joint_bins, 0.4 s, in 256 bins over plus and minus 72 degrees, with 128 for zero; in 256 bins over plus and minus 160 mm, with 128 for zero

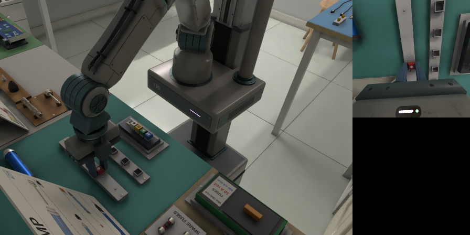R joints -33 37 -20 92 15 54 95, 581 178 28, 0 0 -100, -100 -5 0, 21. Torso joints 414. Camera 783 598 610, -55 -49 -67, -71 70 7

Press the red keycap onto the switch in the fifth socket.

128 128 128 128 128 128 128 17 128
